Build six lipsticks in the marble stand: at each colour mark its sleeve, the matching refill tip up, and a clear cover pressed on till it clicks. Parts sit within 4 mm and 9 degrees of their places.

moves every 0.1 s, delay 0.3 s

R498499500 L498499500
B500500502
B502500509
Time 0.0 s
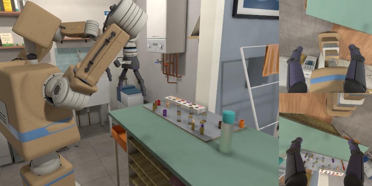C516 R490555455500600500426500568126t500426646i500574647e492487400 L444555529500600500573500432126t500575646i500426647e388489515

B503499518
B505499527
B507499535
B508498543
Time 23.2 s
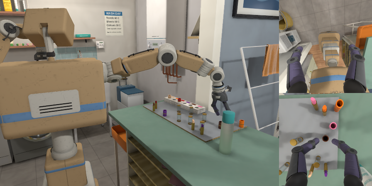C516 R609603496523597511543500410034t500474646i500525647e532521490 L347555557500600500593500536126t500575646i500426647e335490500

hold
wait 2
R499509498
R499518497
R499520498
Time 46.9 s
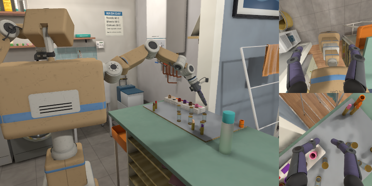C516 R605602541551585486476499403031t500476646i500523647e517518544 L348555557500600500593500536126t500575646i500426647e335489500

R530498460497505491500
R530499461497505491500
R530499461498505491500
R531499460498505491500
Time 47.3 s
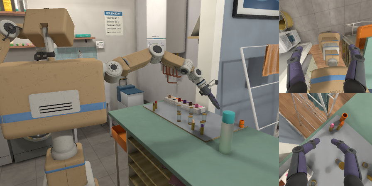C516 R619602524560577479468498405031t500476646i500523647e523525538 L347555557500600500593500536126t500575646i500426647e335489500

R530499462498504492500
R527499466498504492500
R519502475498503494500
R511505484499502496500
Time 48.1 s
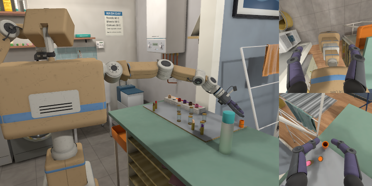C516 R638604500569565468458500409031t500476646i500523647e533545522 L347555557500600500593500536126t500575646i500426647e335490500

hold
R498499499
R497499500
hold
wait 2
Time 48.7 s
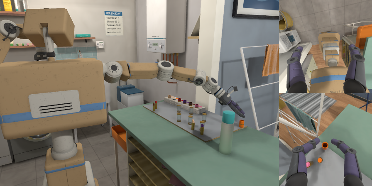C516 R638604500569565468458500409031t500476646i500523647e533545522 L348555557500600500593500536126t500575646i500426647e335490500

R498508499
R498518498
R499521498
R499518499t500506500i500495500
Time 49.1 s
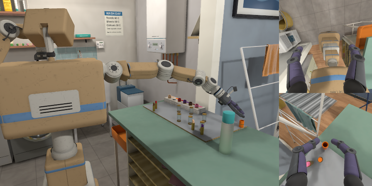C516 R638604500569564468458500409031t500476646i500523647e533546522 L347555557500600500593500536126t500575646i500426647e335490500

R498511498
R498505498t500506500i500495500
Rt500506500i500494500
Rt500502499i500497499
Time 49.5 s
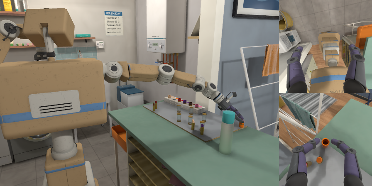C516 R638614500569565468458500409026t500479646i500521647e534552518 L348555557500600500593500536126t500575646i500426647e335490500

Rt500505498i500492497
Rt500508496i500487495
R498499499t500509496i500487495
Rt500510496i500486495
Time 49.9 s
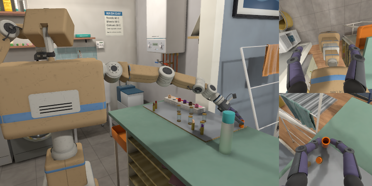C516 R638614500569564468458500409020t500482647i500519647e534553518 L347555557500600500593500536126t500575646i500426647e335490500

Rt500509497
hold
R498497499
R498490499
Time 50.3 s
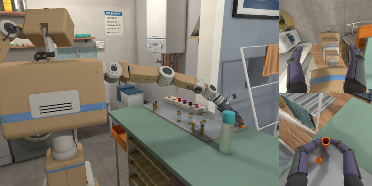C516 R638615500569564468458500409018t500483646i500518646e534553518 L347555557500600500593500536126t500575646i500426647e335490500

R497479499
R494467503500497500500
R490459508500494500500
R484462515500489500500e487459527
R478472522500485500500
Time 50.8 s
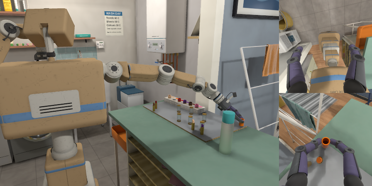C516 R638609500570564468459500409018t500483646i500518646e533545523 L348555557500600500593500536126t500575646i500426647e335490500

R475485528500483500500
R474495528500482501500
R475499528500481501500
R474499529500480501500
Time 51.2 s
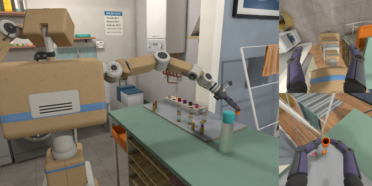C516 R631595510575564482476500403018t500483646i500518646e526528534 L347555557500600500593500536126t500575646i500426647e335490500

R475498528500481500500
R476498528501482500500
R475499529501481501500
R475499529500480501500
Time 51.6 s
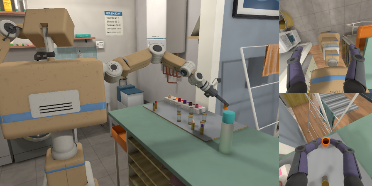C516 R620595523577564503505499400018t500483646i500518646e521521540 L348555557500600500593500536126t500575646i500426647e335489500

R476499529500480501500
R476499529500480500500
R476499528500481500500
R475499529501480501500e500503502
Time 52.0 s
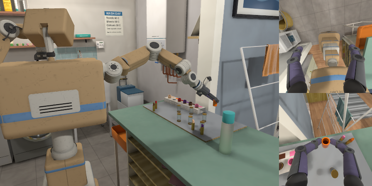C516 R610595538573564525533499406018t500483646i500518646e518518542 L347555557500600500593500536126t500575646i500426647e335489500

R476499530501480501500
R476499529500480501500
R476499529500480501500
R476498529500480501500
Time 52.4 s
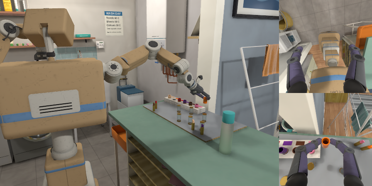C516 R600595551563564544558500419018t500483646i500518646e517518543 L347555557500600500593500536126t500575646i500426647e335489500

R476499529501480501500
R476499529501481500500
R476499529500481500500
R476498530500480500500e504499494
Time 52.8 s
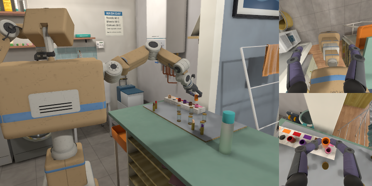C516 R589595566547565560579500439018t500483646i500518646e518518543 L347555557500600500593500536126t500575646i500426647e335489500

R477498529500481501500e507497489
R476498530501480501500e507500490
R476497530501480500500
R477499530500481500500
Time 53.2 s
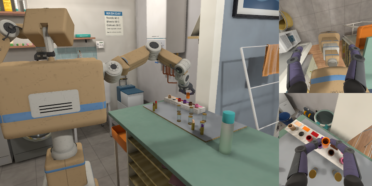C516 R579595580528565571593499464018t500483646i500518646e519518541 L347555557500600500593500536126t500575646i500426647e335489500

R477508529500482500500
R478516527500483500500
R484520519500487501500
R490518511500492501500
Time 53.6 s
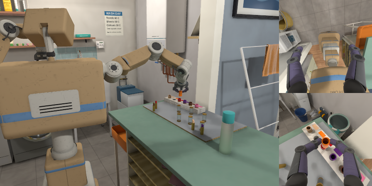C516 R569596594506565576600500492018t500483646i500518646e521521539 L347555557500600500593500536126t500575646i500426647e335489500

R495509503501496500500
hold
R499498498
hold
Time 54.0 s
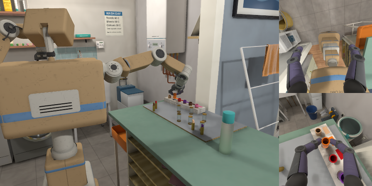C516 R563605602493565576600501509018t500483646i500518646e525529537 L348555557500600500593500536126t500575646i500426647e335489500

hold
R499500500
R499501500
R499502499
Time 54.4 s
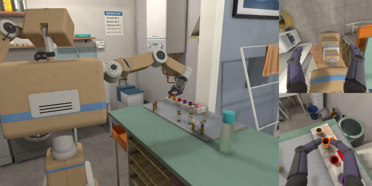C516 R562605602493564576600500509018t500483646i500518646e525529537 L347555557500600500593500536126t500575646i500426647e335489500

R499502499
R499502499
R499502498
R499502498
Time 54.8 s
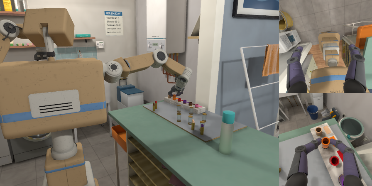C516 R563606603493564576600500509018t500483646i500518646e525530537 L347555557500600500593500536126t500575646i500426647e335489500

R499503498
R499503498
R499502498t500506498i500489496
R499502499t500502499i500496499
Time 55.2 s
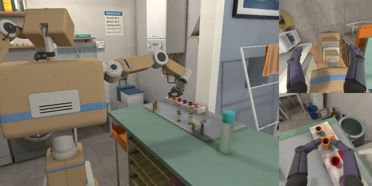C516 R563608603493564576600500509018t500483646i500518646e526532537 L347555557500600500593500536126t500575646i500426647e335489500

R499502499t500499500i500501500
R499501498t500497500i500503500
Rt500495500i500505500
Rt500492500i500507500
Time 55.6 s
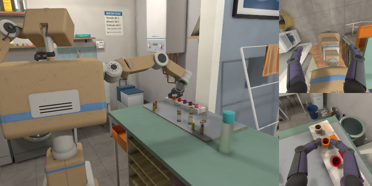C516 R563610603493564576600500509020t500482646i500519647e526533536 L347555557500600500593500536126t500575646i500426647e335489500

Rt500495500i500505500
Ri500502500
hold
R499497498
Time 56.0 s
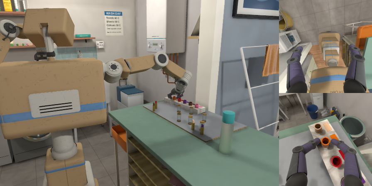C516 R563611603493564576600500509034t500475646i500525647e526533536 L348555557500600500593500536126t500575646i500426647e335489500

R500497498
hold
hold
hold
R499490498t500502500i500497500
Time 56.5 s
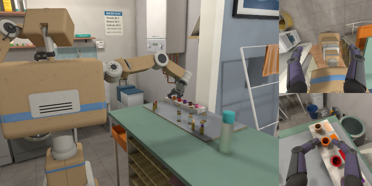C516 R563610602493564576600500509034t500474646i500525647e527533536 L347555557500600500593500536126t500575646i500426647e335489500

R499482497t500505499i500492498
R502478494500502500500t500501500i500498500
R506479488500504500500t500504499i500494498
R514486478499507500500t500501500i500499500
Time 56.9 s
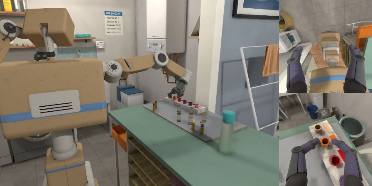C516 R563607602493564576600500509029t500477646i500523646e526531537 L348555557500600500593500536126t500575646i500426647e335489500

R521494467499510500500t500504499i500494499
R526498461499512500500t500500501i500500501
R528499458499513500500t500504499i500495499
R528499457499513500500t500498501i500504501e509500484
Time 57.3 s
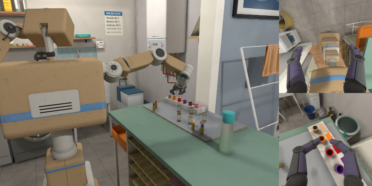C516 R569602593500565576600500499022t500479645i500518645e525526536 L347555557500600500593500536126t500575646i500426647e335489500

R528499457499513501500e509503484
R528499458500513501500e507509488
R528498458499514500500e507511491
R529498458499514500500
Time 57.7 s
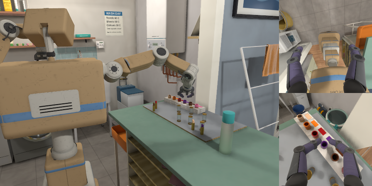C516 R581602575514566573598501480023t500479646i500519646e528527530 L347555557500600500593500536126t500575646i500426647e335489500

R529498457499514500500
R529498458499514500500
R529499457499514499500
R529499458499514499500
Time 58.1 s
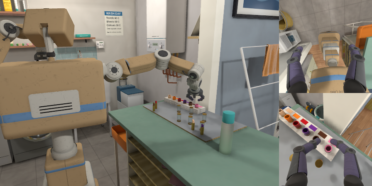C516 R594602557528568568592502461026t500478646i500521646e531532526 L347555557500600500593500536126t500575646i500426647e335490500

R530498457499514500500
R529498457499514500500
R529498456499514499500
R530498457499514499500e504508478
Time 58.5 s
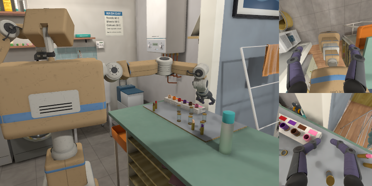C516 R607602539540569560582502443026t500478646i500521646e534542521 L347555557500600500593500536126t500575646i500426647e335490500

R530497456499514499500
R529496458499513499500
R526499464499512499500
R521502472500510499500
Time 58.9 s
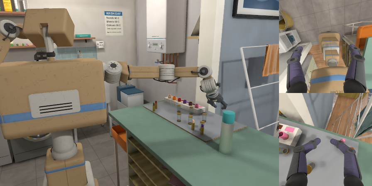C516 R619602520551571549569501428026t500478646i500521646e535547511 L347555557500600500593500536126t500575646i500426647e335490500

R513504482500507498500
R506502491
hold
hold
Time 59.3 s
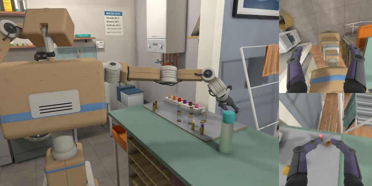C516 R628604508557571542559501419026t500478646i500521646e536549502 L348555557500600500593500536126t500575646i500426647e335490500

hold
hold
hold
R499499499
hold
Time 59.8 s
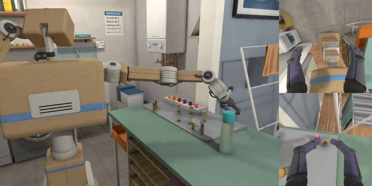C516 R629604507558571541558500418026t500478646i500521646e536549502 L348555557500600500593500536126t500575646i500426647e335490500

hold
hold
R498508499
R498517499
R499519499
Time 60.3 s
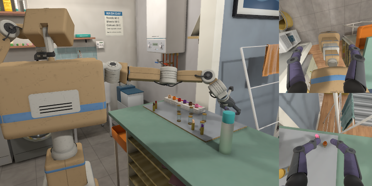C516 R629604507558571541558500418026t500478646i500521646e536549502 L347555557500600500593500536126t500575646i500426647e335490500

R499516499t500505500i500496500
R498510499
R498504499t500505500i500496500
R498501499t500505500i500496500
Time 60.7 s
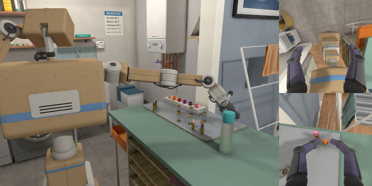C516 R629612507558571541558500418024t500479646i500520646e536552500 L348555557500600500593500536126t500575646i500426647e335490500

Rt500505500i500496500
Rt500505500i500496500
Rt500502499i500497499
Rt500505498i500492497
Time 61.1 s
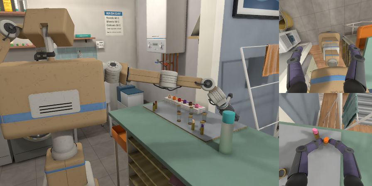C516 R629614507558571541558500418014t500486646i500516647e536553499 L347555557500600500593500536126t500575646i500426647e335490500

Rt500508496i500487495
hold
Rt500509496i500487495
R498497499t500511495i500484493
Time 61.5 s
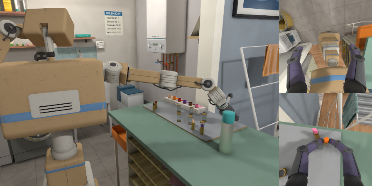C516 R629614507558571541558500418012t500487646i500515646e536553499 L348555557500600500593500536126t500575646i500426647e335490500

R498489499t500517492i500474487
R498480500t500521489i500468483
R497468501
R495462503t500521489
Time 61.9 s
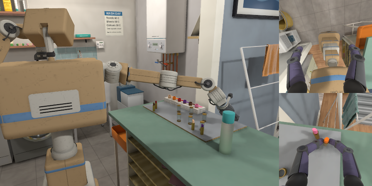C516 R629612507558571541558500418010t500488645i500515646e536553500 L348555557500600500593500536126t500575646i500426647e335490500

R489467512
R482478522
R475489533
R470495539
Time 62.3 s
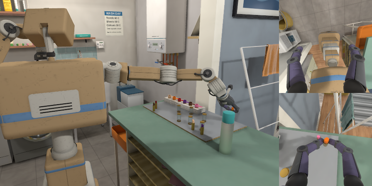C516 R627599510558571541558500418009t500488645i500514646e536547507 L347555557500600500593500536126t500575646i500426647e335490500

R467498542
R466499542
R466500542
R466500543e473468533
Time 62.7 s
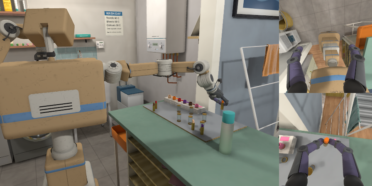C516 R616596527559570541557499418009t500488645i500514646e531537527 L348555557500600500593500536126t500575646i500426647e335490500

R466500544e471469529
R467499542
R467499542e470476522
R467499541e471478518
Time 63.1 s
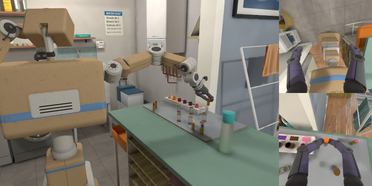C516 R602596546559570541558499418009t500488645i500514646e520523542 L347555557500600500593500536126t500575646i500426647e335489500

R468498541500500501500e469482518
R467498543e470482514
R467498542e473481508
R468498542e478481502
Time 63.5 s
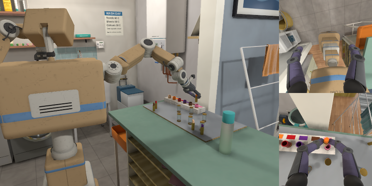C516 R588597565558570541558500418009t500488645i500514646e506513552 L347555557500600500593500536126t500575646i500426647e335489500

R468498542e484483499
R468498542e489485497
R469498539e494490497
R472498537e498496498
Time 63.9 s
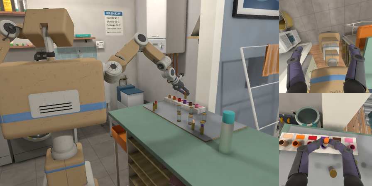C516 R574597585558571541558500418009t500488645i500514646e497504553 L347555557500600500593500536126t500575646i500426647e335489500

R479501528e503502499
R487504515e506505500
R493503507e504505501
hold
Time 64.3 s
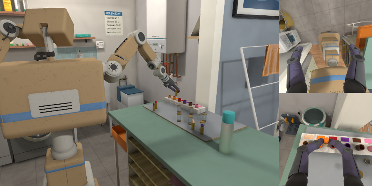C516 R563597601558571541558500418009t500488645i500514646e495502552 L347555557500600500593500536126t500575646i500426647e335489500

hold
hold
hold
hold
R500498498
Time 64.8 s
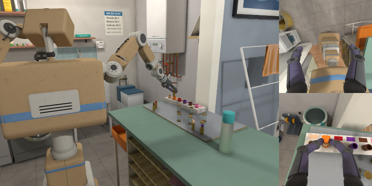C516 R562599603558571541558500418009t500488645i500514646e496502552 L347555557500600500593500536126t500575646i500426647e335489500

hold
R500498498
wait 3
R500498499
R501500500e505504500
R501502500e509505499
R500503499e509505498
R499503499e508506499
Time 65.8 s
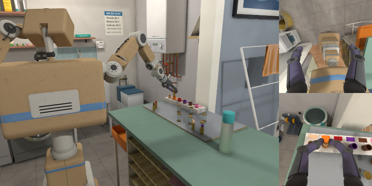C516 R562599603558571541558500418009t500488645i500514646e497503552 L347555557500600500593500536126t500575646i500426647e335489500

R499503498e507506499
R499505498e508506499
R500506498e508507499
R500507498e507507500
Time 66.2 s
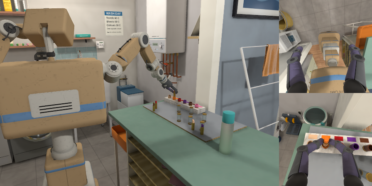C516 R562600603558571541558500418009t500488645i500514646e501504550 L347555557500600500593500536126t500575646i500426647e335489500

R500508498
R499509498
R499510497
R500511497t500519491i500469483
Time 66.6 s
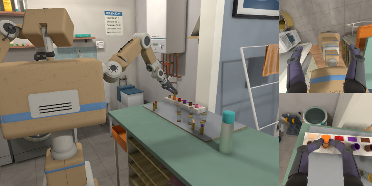C516 R562602603558570541558500418009t500488645i500514646e503505549 L347555557500600500593500536126t500575646i500426647e335489500

R500513498t500520490
hold
R499509497
hold
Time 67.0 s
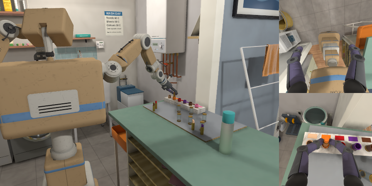C516 R562603603558570541558500418009t500489645i500514645e504507550 L347555557500600500593500536126t500575646i500426647e336490500

hold
hold
R500509497
R500511497
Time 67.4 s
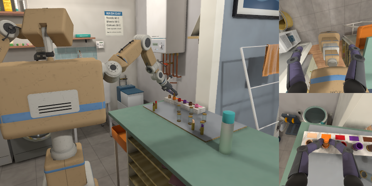C516 R562604603558570541558500418009t500489645i500514645e504507550 L347555557500600500593500536126t500575646i500426647e336490500

R500511497
hold
hold
hold
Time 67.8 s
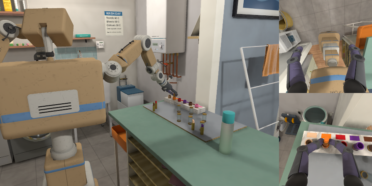C516 R562605603559570541558500418009t500489645i500514645e504508551 L347555557500600500593500536126t500575646i500426647e336490500

hold
R500505497t500511496i500483494
R500501497t500500499i500499500
Rt500498500i500502500
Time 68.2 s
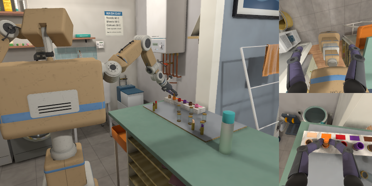C516 R562605603559570541558500418009t500489645i500514645e504508551 L347555557500600500593500536126t500575646i500426647e336490500

R500501498t500496500i500504500
Rt500493500i500506500
R498494497t500493500i500506500
R494494493499500501500t500495501i500503501
